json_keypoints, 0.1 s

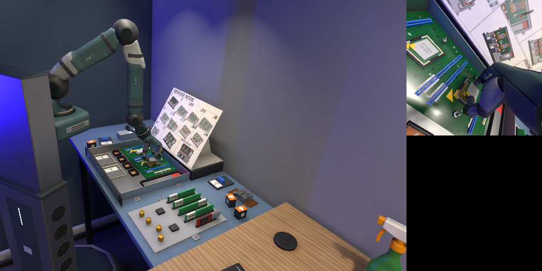R 323 -281 878, -22 -6 -97, 84 -52 -16, 19, tips 17 23 107, 17 69 108, 7 45 63. Base. Camera -686 -918 1548, 86 33 -40, 39 -92 9
{"arm": {"points": [349.4, -273.3, 995.1, 306.9, -271.0, 881.3, 339.5, -290.9, 875.3], "thumb": [16.7, 23.3, 106.8], "index": [16.9, 69.4, 108.2], "middle": [6.6, 44.5, 63.2]}, "base": [0.0, 0.0, 0.000]}

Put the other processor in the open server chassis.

{"arm": {"points": [349.9, -273.5, 990.4, 314.3, -274.3, 875.2, 333.9, -286.4, 871.6], "thumb": [16.4, 29.3, 104.7], "index": [18.0, 62.6, 105.8], "middle": [6.6, 44.6, 63.1]}, "base": [0.1, 0.0, 0.000]}
